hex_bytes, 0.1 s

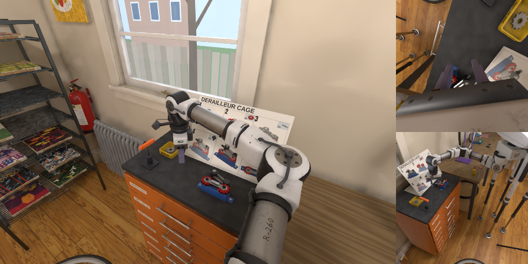R -65 465 547, 0 100 0, -13 0 99, 45. Base. Head -8 33. Camera 595, 0 55 84, 100 0 0

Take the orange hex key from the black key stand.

8CE8D97B580481A68997A800800800800800
